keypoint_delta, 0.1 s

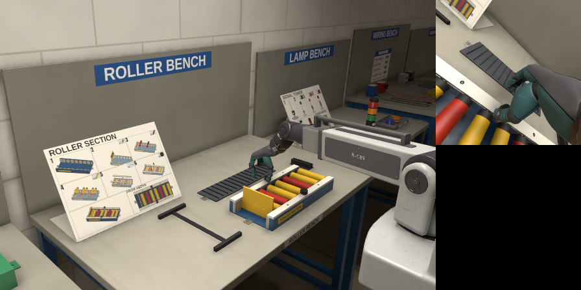R 168 632 1346, 0 100 1, -76 0 65, 49, tips 18 10 123, 23 73 123, 7 74 123, -9 31 78, -18 32 70. Base. Camera 704, 0 35 94, 100 -1 0

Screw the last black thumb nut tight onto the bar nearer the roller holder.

R494500511491499511510499490t501515498i500500500m500501500r500500500l500500501 B500500500
